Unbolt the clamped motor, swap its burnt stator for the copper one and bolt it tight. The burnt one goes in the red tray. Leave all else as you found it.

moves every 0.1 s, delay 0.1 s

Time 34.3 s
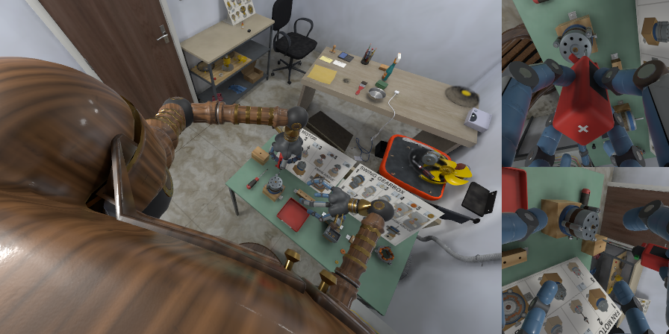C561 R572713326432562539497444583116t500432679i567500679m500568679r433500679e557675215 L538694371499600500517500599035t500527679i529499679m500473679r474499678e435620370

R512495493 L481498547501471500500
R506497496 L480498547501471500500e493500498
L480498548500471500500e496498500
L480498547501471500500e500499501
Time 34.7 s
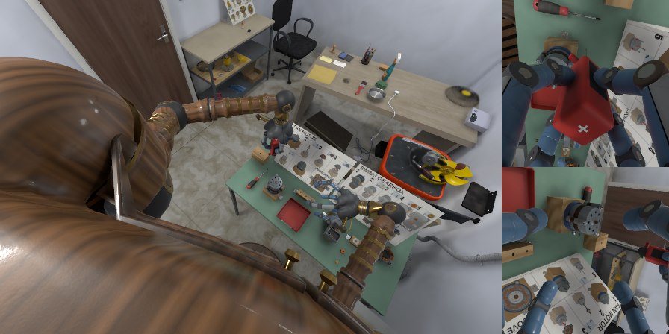C561 R578711323432562539497444583116t500432679i567500679m500568679r433500679e559675216 L530694392499600499472500596035t500527679i529499679m500473679r474499678e429621368

L482500547501471501500e503500501
L484509544501474501500e507502501
L485519539501479500500e509504500
L488531529502487500500e511507498
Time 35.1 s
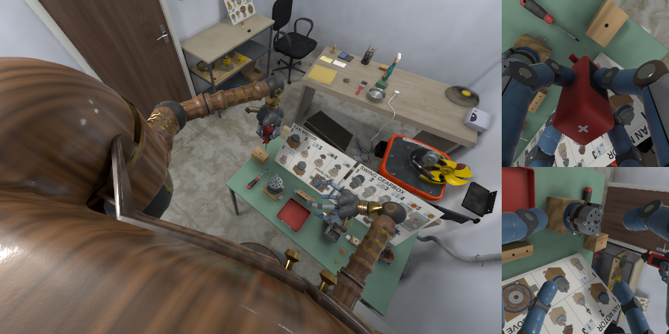C561 R578710323432562539497444583116t500432679i567500679m500568679r433500679e559675216 L522696414499600498434500575035t500527679i529499679m500473679r474499678e429621367

L491540520502494500500e513509497
L495540512
L497533507
L499524502
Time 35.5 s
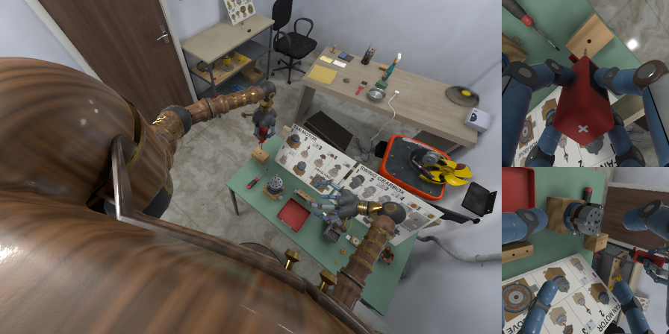C561 R578711323432562539497444583116t500432679i567500679m500568679r433500679e559675216 L517715425499600498425500566035t500527679i529499679m500473679r474499678e434627365

L500516499
L501507498
hold
hold
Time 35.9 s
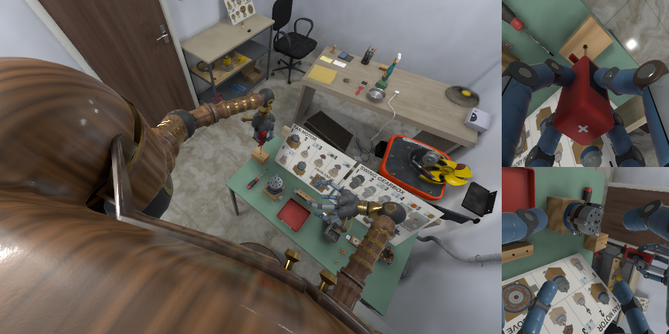C561 R578711323432562539497444583116t500432679i567500679m500568679r433500679e559675216 L516721426499600499425500566035t500527679i529499679m500473679r474499678e436628364

hold
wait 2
R501500498 L501497497
hold
hold
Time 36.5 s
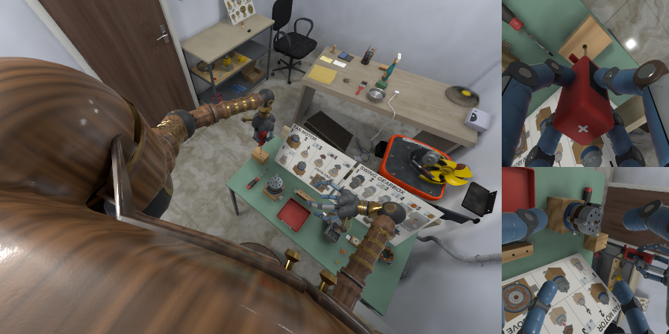C561 R578711323432562539497444583116t500432679i567500679m500568679r433500679e559675216 L517721426499600500425500566035t500527679i529499679m500473679r474499678e435628364

hold
L501502499499500501500
L500506499
L501508498500500501500
L500508498
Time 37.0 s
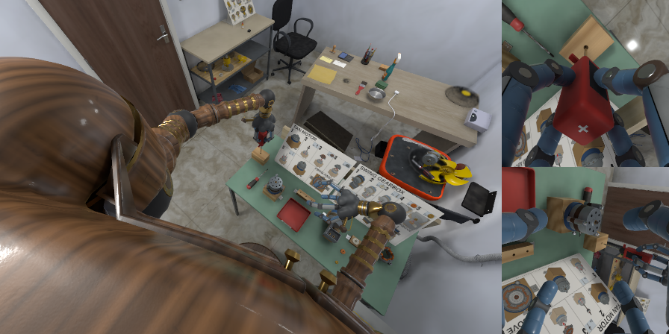C561 R578711323432562539497444583116t500432679i567500679m500568679r433500679e559675216 L517723426498600498425500566035t500527679i529499679m500473679r474499678e437628364

L500509498
L500511498
R500499498 L500517498
L500523498
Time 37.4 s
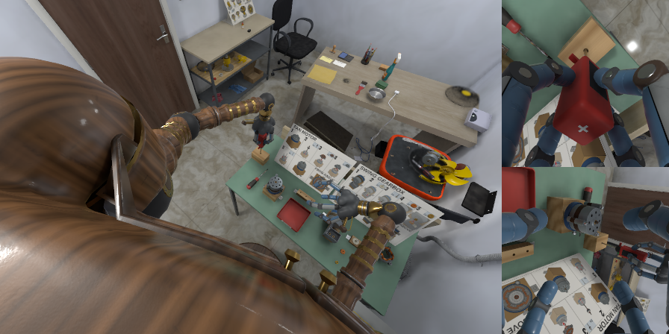C561 R578711323432562539497444583116t500432679i567500679m500568679r433500679e559675216 L517729426498600499425499566035t500527679i529499679m500473679r474499678e440631363

L501522498
L500517499e512502500
L500511498e509500501
L500507498t500476486i464501478m500535478r532500480
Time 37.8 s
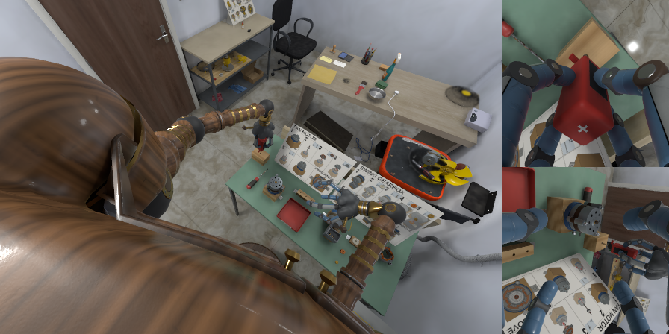C561 R578711323432562539497444583116t500432679i567500679m500568679r433500679e559675216 L517738426498600498425499566035t500527679i529499679m500473679r474499678e443633362

L500503498t500492496i487500494m500513494r512500494
Lt500501500i500500501m500500501r499500500
Lt500501500i501500500m500499500
Lt500501500i501500500m500499500r499500500
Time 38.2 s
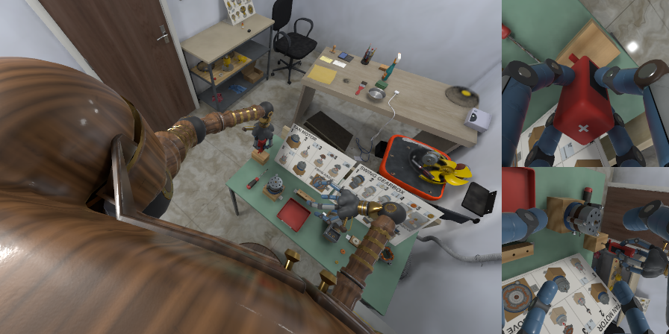C561 R578711323432562539497444583116t500432679i567500679m500568679r433500679e559675216 L517740426498600499425499566037t500529679i530500679m500472679r473500678e444633362

Lt500501499i502500499m500498499r499500499
Lt500505499i505500499m500494499r495500499
Lt500511499i511500499m500488499r488500500
Lt500509500i508500500m500491500r489500501
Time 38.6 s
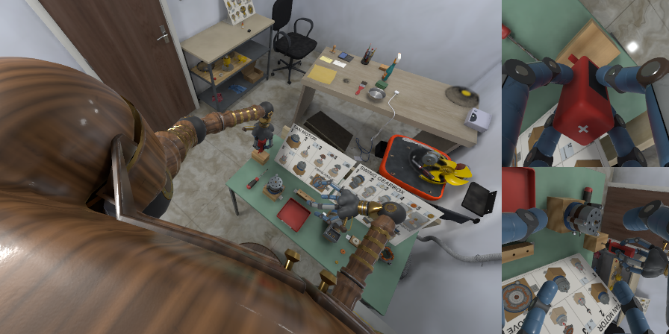C561 R578711323432562539497444583116t500432679i567500679m500568679r433500679e559675216 L517741426498600499425499566043t500531678i533499679m500469679r471500677e444633362

Lr493500501
hold
Li500501500
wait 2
L500490499t500506500i506500500m500493500r493500500
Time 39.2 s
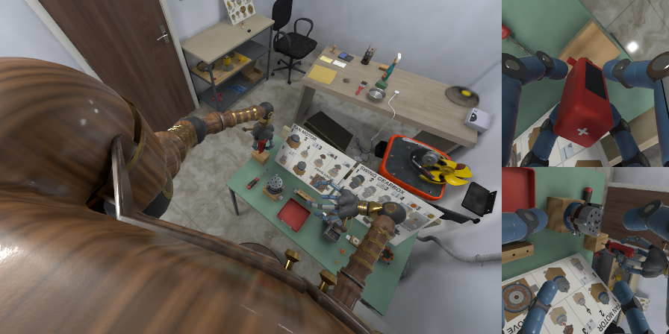C561 R578711323432562539497444583116t500432679i567500679m500568679r433500679e559675216 L517741426498600499425499566061t500540678i540500679m500460679r460500678e444633362

L500479498t500510500i510500500m500490500r490500500
L499467498
L500460497500499500500t500502500i502500500m500498500r498500500
L503461488500496500500t500504500i505500500m500495500r495500500e487491505
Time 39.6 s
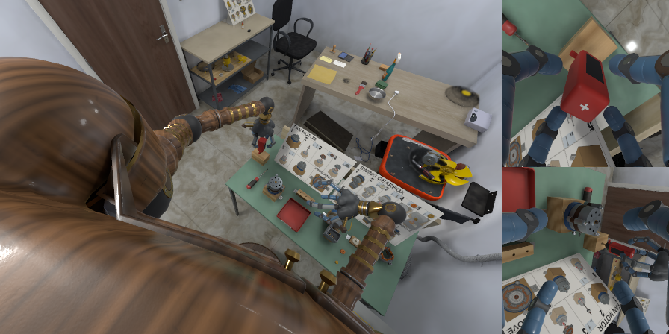C561 R578711323432562539497444583116t500432679i567500679m500568679r433500679e559675216 L517730426498600499425499566079t500549678i549500679m500451679r452500678e440632363

L507467476500492500500t500509500i510500500m500490500r490500500
L511481463500487500500t500515500i515500500m500485500r485500500
L514493452499484500500t500515500i515500500m500485500r484500500
L516500447499482500500
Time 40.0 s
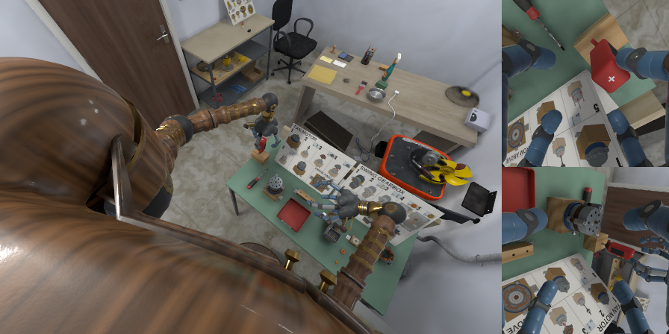C561 R578711323432562539497444583116t500432679i567500679m500568679r433500679e559675216 L520719414499600500416499554101t500561679i560500679m500440679r440500678e433631361

L516500447500482500500
L516500447500482500500e502521480
L515500447499482500500
L516500448499482500500
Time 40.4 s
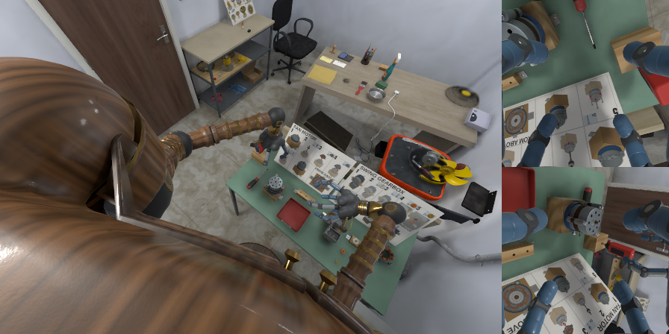C561 R578711323432562539497444583116t500432679i567500679m500568679r433500679e559675216 L527719392499600500404499529115t500568679i567500679m500433679r432500678e431642352

L516501448500482500500
L515505449500483500500
L514511452500484500500
L510527465500488500500
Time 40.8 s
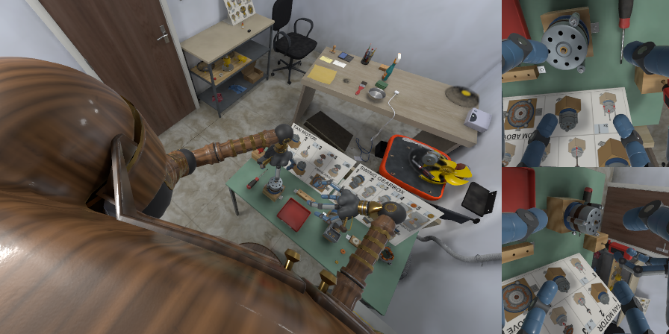C561 R578711323432562539497444583116t500432679i567500679m500568679r433500679e559675217 L534721370500600500400500502115t500568679i567500679m500433679r432500678e434653340

L506541480500494500500e508512483
L502543491499498500500
L500537497
L499530500
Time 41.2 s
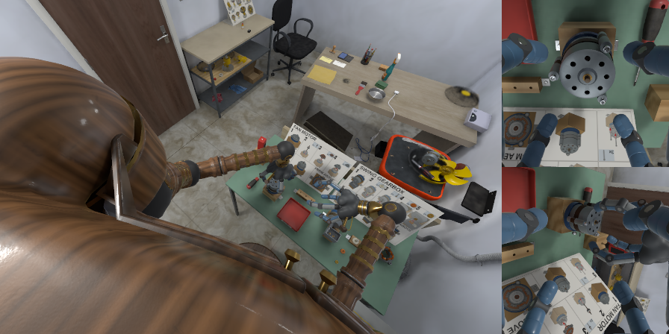C561 R578711324432562539497444583116t500432679i567500679m500568679r433500679e559675217 L536738362500600500400500493115t500568679i567500679m500433679r432500678e437659331

L499523499
L499518498
L499514498501500500500
L500507499
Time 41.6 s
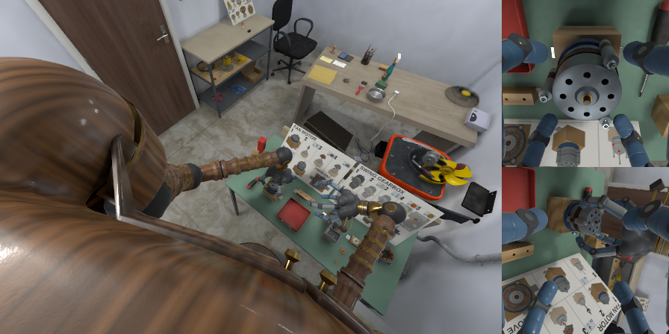C561 R578711324432562539497444583116t500432679i567500679m500568679r433500679e559675217 L536748362500600499400500493115t500568679i567500679m500433679r432500678e438660328

hold
hold
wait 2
L499500499
L498500500
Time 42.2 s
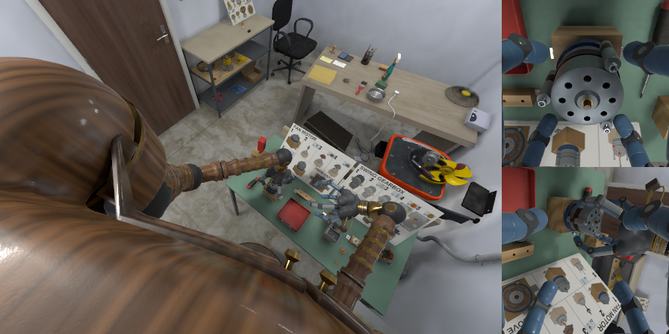C561 R578711324432562539497444583116t500432679i567500679m500568679r433500679e559675217 L536749362500600500400500493115t500568679i567500679m500433679r432500678e439661328

hold
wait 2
Lt500495500i495500500m500505500r505500500
hold
Lt500495500i495500500m500505500
